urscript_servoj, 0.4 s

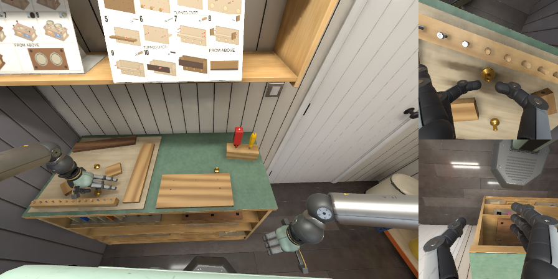R joints 70 63 -121 130 -53 -36 46, 256 -279 904, -1 0 -100, -18 98 0, 83, tips 0 -51 145, 23 50 147, 0 50 146, -23 50 147. L joints 71 70 -106 71 -56 5 21, 441 593 912, 0 0 -100, -32 95 0, 22, tips 0 21 129, 23 -102 129, 0 -19 131, -23 -103 129. Torso joints 916. Base. Head 2 47. Camera 133 4 1642, 68 3 -73, 4 -100 0
servoj([1.2179, 1.1076, -2.1190, 2.2617, -0.9278, -0.6364, 0.7987]) # right
rq_move(86) # right
set_thumb([0.000, -0.051, 0.145]) # right
set_index([0.023, 0.050, 0.147]) # right
set_middle([0.000, 0.050, 0.146]) # right
set_ring([-0.023, 0.050, 0.147]) # right
servoj([1.2468, 1.2290, -1.8494, 1.2326, -0.9827, 0.0841, 0.3654]) # left
rq_move(210) # left
set_thumb([0.000, 0.021, 0.129]) # left
set_index([0.023, -0.102, 0.129]) # left
set_middle([0.000, -0.019, 0.131]) # left
set_ring([-0.023, -0.103, 0.129]) # left
set_torso([0.916])
set_base([0.000, 0.000, 0.0000])
set_head([0.0403, 0.8200])

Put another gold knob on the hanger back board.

servoj([1.2176, 1.1084, -2.1193, 2.2624, -0.9272, -0.6373, 0.7981]) # right
set_index([0.023, 0.050, 0.146]) # right
set_middle([0.000, 0.050, 0.147]) # right
servoj([1.2019, 1.2027, -1.8521, 1.2050, -0.9302, 0.0887, 0.3635]) # left
set_thumb([0.000, 0.020, 0.129]) # left
set_index([0.023, -0.102, 0.130]) # left
set_ring([-0.023, -0.103, 0.130]) # left
set_base([0.000, 0.000, 0.0002])
set_head([0.0378, 0.8202])
